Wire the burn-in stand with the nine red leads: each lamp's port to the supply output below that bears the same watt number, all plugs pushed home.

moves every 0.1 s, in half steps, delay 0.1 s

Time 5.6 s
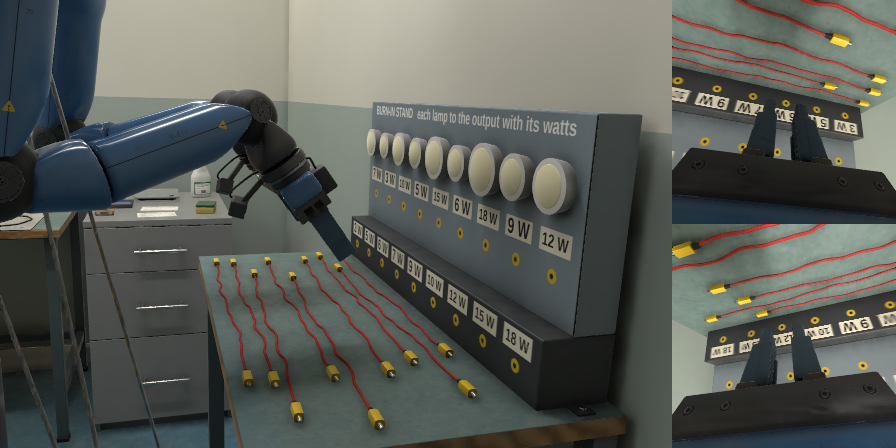C511 R505554468558581511481500598021e411521411 L487554530555581521465500594021e378521529

hold
R514506502503514500500 L504506525499486498500
R528512503503530500500 L510510548496470498500
R535514505503536500500 L512512557496464498500
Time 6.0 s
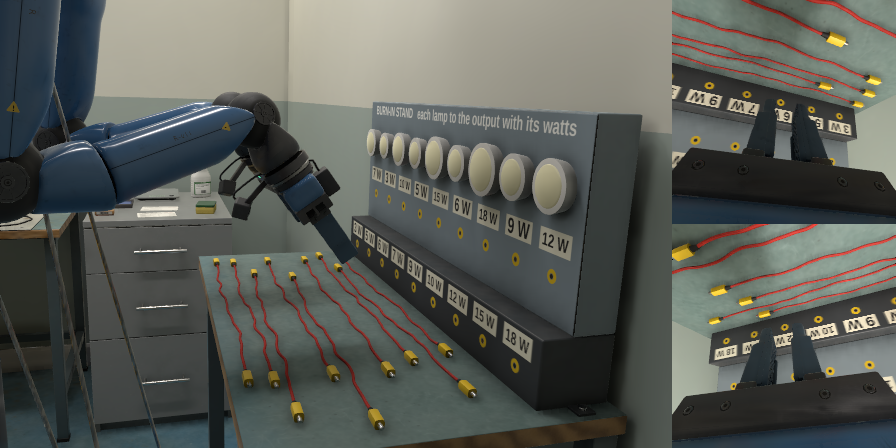C511 R507555468558581507489499599021e412521412 L488555534554581524458501591021e378521529

R533516507506536501500 L513512558496464498500
R533516507506536501500 L512512557496464498500
R532514505504534499500 L512510557498464497500
R531514504504534499500 L511512555498466497500
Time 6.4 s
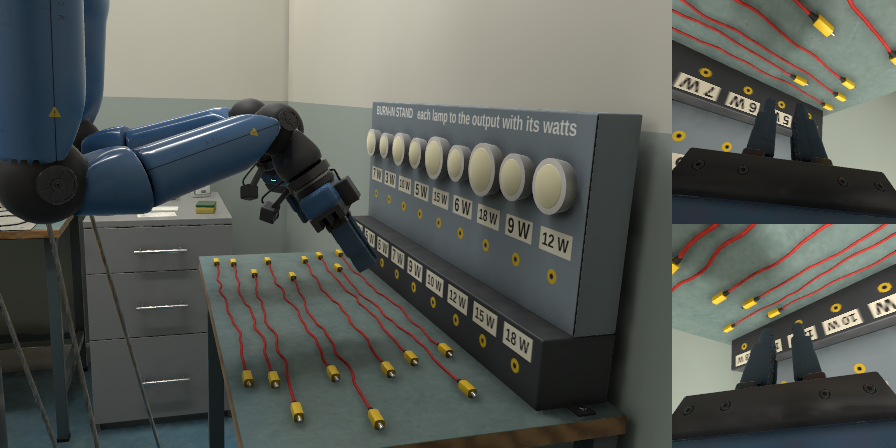C511 R515558469558581494516496599021e420523419 L491557546547581535435505576021e384522527

R531514504504534499500 L511512555498466497500
R532516502503536498500 L512510557498464497500
R531516501503536498500 L512510557498464497500
R531516501504534499500 L514512556499466498500
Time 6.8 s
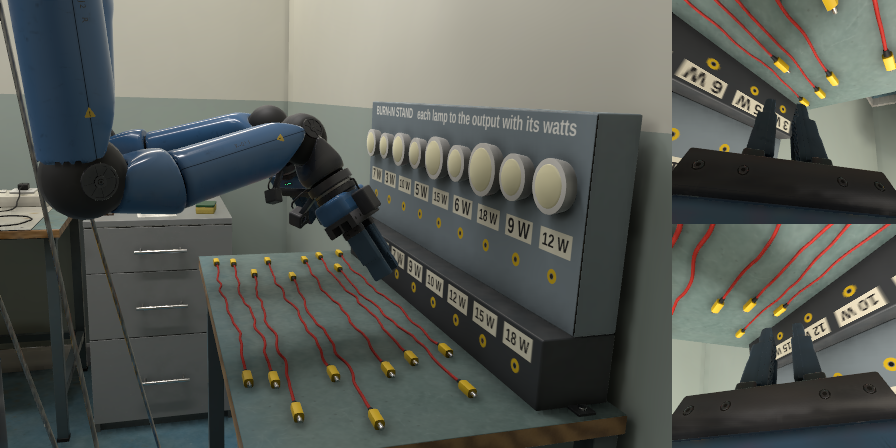C511 R522562469556581481542493590021e429523427 L493560559538581545417508555021e391523526

R529518498504534499500 L512512554500466497500
R528520496503534498500 L512512554499464496500
R526520494502534496500 L511516553499464496500
R525520493505536496500 L511520550499466496500
